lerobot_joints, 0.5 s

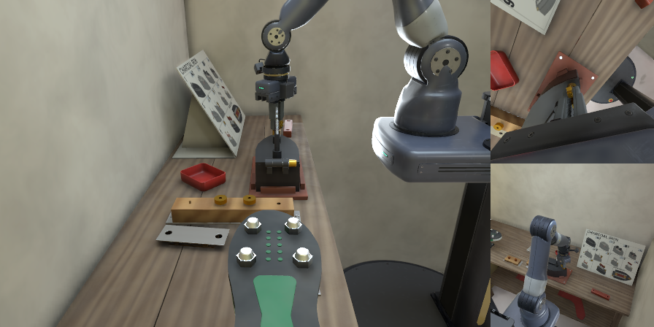R joints -1 32 104 0 45 41, 440 5 120, -1 0 -100, -65 -76 0, 7. Torso joints 521. Base. Camera 452 925 412, 7 -91 -40, -100 -7 -4
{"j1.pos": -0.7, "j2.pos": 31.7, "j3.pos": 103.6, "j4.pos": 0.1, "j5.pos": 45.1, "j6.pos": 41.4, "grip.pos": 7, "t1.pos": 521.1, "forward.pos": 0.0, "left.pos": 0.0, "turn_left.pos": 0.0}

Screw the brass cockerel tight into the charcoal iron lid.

{"j1.pos": -0.9, "j2.pos": 31.7, "j3.pos": 103.6, "j4.pos": -0.2, "j5.pos": 45.0, "j6.pos": 100.9, "grip.pos": 0, "t1.pos": 521.3, "forward.pos": 0.0, "left.pos": 0.0, "turn_left.pos": 0.0}
